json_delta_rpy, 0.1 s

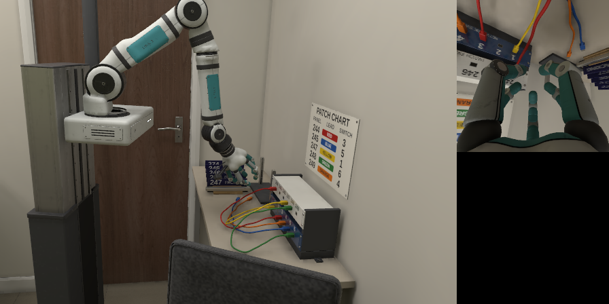R 551 166 178, 55 35 -76, 4 90 44, 46, tips 0 -31 147, 29 -9 147, 18 25 147, -18 25 147, -29 -10 146. Base. Camera 500 -1167 651, -2 96 -27, 100 4 5

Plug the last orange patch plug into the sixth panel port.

{"arm": {"position": {"x": -1.9, "y": 21.5, "z": -8.8}, "rotation": {"roll": 0.5, "pitch": 0.8, "yaw": 1.4}}}
